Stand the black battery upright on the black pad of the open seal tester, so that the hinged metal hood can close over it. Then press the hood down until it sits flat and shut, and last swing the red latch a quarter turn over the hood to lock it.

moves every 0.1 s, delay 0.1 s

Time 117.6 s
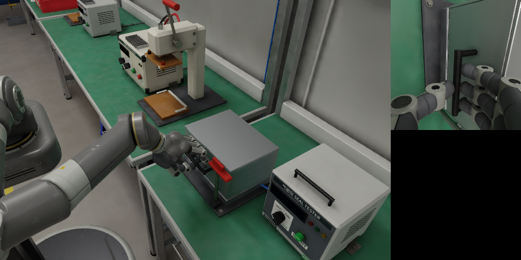C538 R498666423554576536564436542007t500486674i530515678m500515678r470515678e416598312

R496505498t500509496
R496505498t500508497
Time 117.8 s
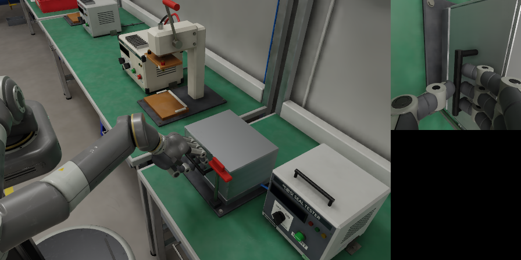C538 R498667423554576536564435542006t500487674i530516678m500516678r470516678e416598312

R497505498t500505498
R497505498t500503498
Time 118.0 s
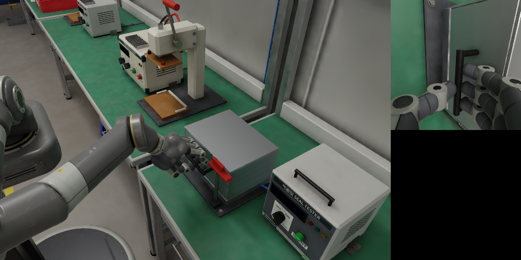C538 R498667423554576536563435542006t500489673i530518679m500518679r470518679e415599311

Rt500502499i500492497e499504500
hold
